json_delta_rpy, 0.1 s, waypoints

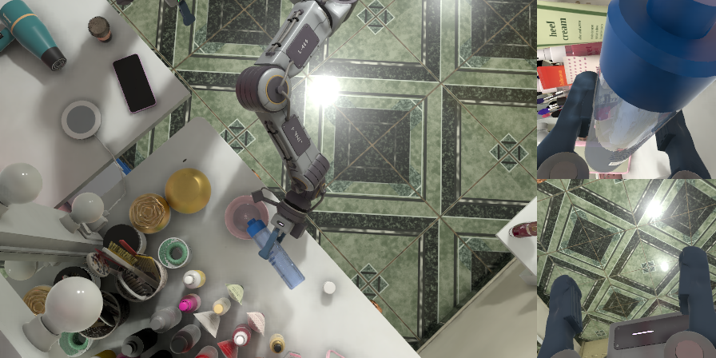R 308 45 321, 0 0 -100, 0 -100 0, 72. L 469 529 78, 88 32 -34, -38 8 -92, 39. Base. Camera 496 557 1378, -10 -12 -99, -77 64 0

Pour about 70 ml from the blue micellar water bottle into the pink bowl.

{"right": {"position": {"x": 0.1, "y": 0.1, "z": 0.1}}, "left": {"position": {"x": 0.7, "y": -0.5, "z": 0.9}, "rotation": {"roll": 0.1, "pitch": 0.3, "yaw": 0.1}, "grip": 0.52}, "base": {"forward": -0.3, "left": -0.1, "turn_left": 0.0}}
